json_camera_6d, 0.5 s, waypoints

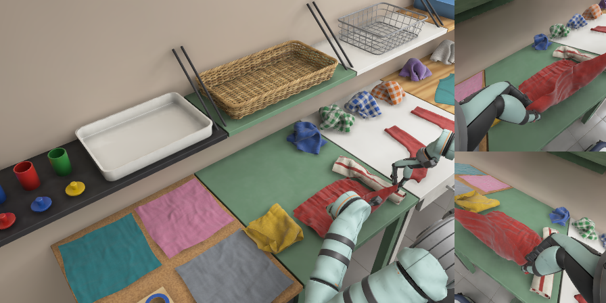R 532 110 1249, -16 93 33, -60 -36 71, 0, tips 11 35 105, 17 40 105, 2 41 106. L 334 207 1146, 43 64 63, 52 40 -76, 0, tips 14 -33 105, 19 -40 105, 7 -40 106. Base. Camera 1028, -4 -76 -65
{"right": {"position": [0.532, 0.110, 1.249], "rotation": [-0.780, 0.081, -0.620, -0.604, -0.356, 0.713], "gripper": 0.000, "thumb": [0.011, 0.035, 0.105], "index": [0.017, 0.040, 0.105], "middle": [0.002, 0.041, 0.106]}, "left": {"position": [0.334, 0.207, 1.146], "rotation": [0.735, -0.659, 0.161, 0.520, 0.396, -0.756], "gripper": 0.000, "thumb": [0.014, -0.033, 0.105], "index": [0.019, -0.040, 0.105], "middle": [0.007, -0.040, 0.106]}, "base": [0.000, 0.000, 0.000]}

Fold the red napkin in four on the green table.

{"right": {"position": [0.534, 0.116, 1.249], "rotation": [-0.783, 0.080, -0.617, -0.603, -0.347, 0.719], "gripper": 0.000, "thumb": [0.015, 0.054, 0.097], "index": [0.016, 0.026, 0.099], "middle": [0.004, 0.033, 0.102]}, "left": {"position": [0.337, 0.213, 1.146], "rotation": [0.735, -0.658, 0.163, 0.519, 0.390, -0.761], "gripper": 0.000, "thumb": [0.014, -0.054, 0.097], "index": [0.016, -0.028, 0.099], "middle": [0.005, -0.032, 0.102]}, "base": [0.000, 0.000, 0.000]}
